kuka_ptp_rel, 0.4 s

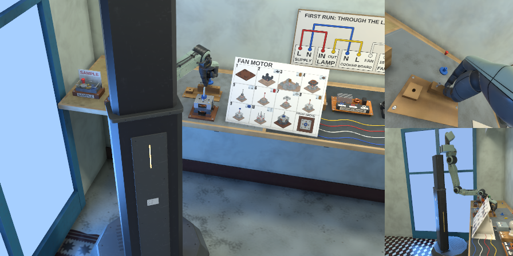R joints 56 5 90 12 -57 -19, 433 -418 61, 5 -3 -100, 76 -64 6, 0, tips 20 47 148, 22 66 150, 8 52 83, -13 49 73. Torso joints 777. Base. Camera -1432 219 1183, 78 -24 -58, -28 -96 1

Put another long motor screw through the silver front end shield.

PTP_REL {A1 0.10, A2 0.01, A3 5.52, A4 -0.60, A5 -5.41, A6 1.22}
SET_middle({middle_x 0.0, middle_y 0.2, middle_z -2.9})
SET_ring({ring_x 0.0, ring_y 1.3, ring_z -3.0})
